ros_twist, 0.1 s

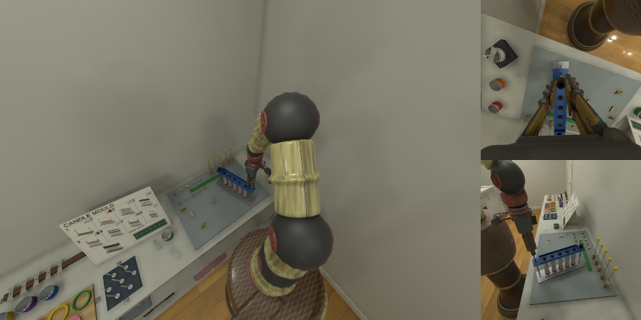R 412 -227 257, 0 0 -100, -36 93 0, 18. Base. Camera 38 142 1057, 52 -39 -76, -60 -80 0

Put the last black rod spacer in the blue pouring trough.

twist: {linear: {x: -0.005, y: -0.008, z: -0.026}, angular: {x: 0.00, y: 0.00, z: 0.00}}
gripper: {position: 0.014}
cmd_vel: {linear: {x: 0.000, y: 0.000}, angular: {z: 0.00}}
